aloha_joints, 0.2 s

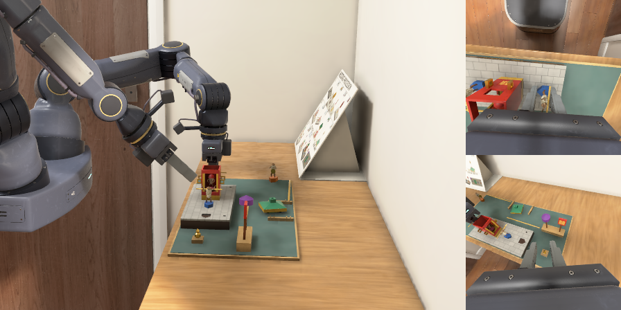R joints 39 15 29 131 138 4 -2, 461 -215 165, 64 29 -71, 42 -91 0, 26. L joints 25 71 62 95 98 -80 -116, 489 90 48, 0 0 -100, 0 100 0, 25. Torso joints 522. Base. Camera 627 -1510 550, -5 96 -26, 100 6 1
[0.434, 1.246, 1.080, 1.652, 1.718, -1.389, -2.031, 0.23, 0.674, 0.270, 0.507, 2.282, 2.414, 0.077, -0.043, 0.24, 0.522, 0.000, 0.000, 0.000]

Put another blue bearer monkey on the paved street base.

[0.442, 1.232, 1.079, 1.690, 1.683, -1.360, -2.018, 0.20, 0.674, 0.270, 0.508, 2.282, 2.413, 0.077, -0.043, 0.24, 0.522, 0.000, 0.000, 0.000]
